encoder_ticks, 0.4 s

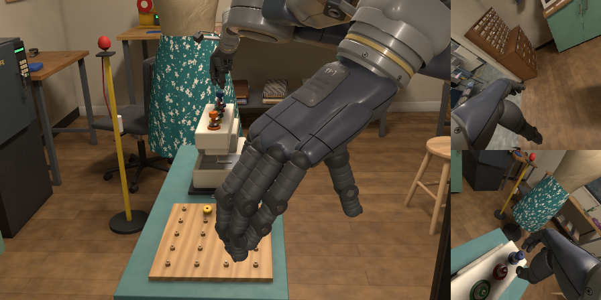R joints 83 94 -103 73 62 -64 73, 441 -650 287, 0 0 -100, 30 -95 0, 39, tips 15 20 124, 24 73 125, 7 73 125, -10 40 66, -21 39 60. L joints -3 106 73 106 -73 -99 -83, 379 468 452, 0 0 -100, -96 -29 0, 96, tips 15 12 123, 21 -106 124, 4 -106 125, -13 -107 122, -28 -104 102. Torso joints 669. Base. Camera 437 805 661, 0 -92 -39, -100 2 -4
2992,3118,880,2879,2753,1317,2882,39,15,20,124,24,73,125,7,73,125,-10,40,66,-21,39,60,2013,3253,2876,3253,1220,917,1102,96,15,12,123,21,-106,124,4,-106,125,-13,-107,122,-28,-104,102,669,0,0,2048

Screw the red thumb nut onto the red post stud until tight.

3031,3156,898,3083,2760,1295,2918,39,15,20,124,24,74,125,7,73,125,-10,40,66,-21,39,60,2012,3255,2874,3252,1218,916,1103,96,15,12,123,21,-106,124,4,-106,125,-13,-107,122,-28,-104,102,668,0,0,2048
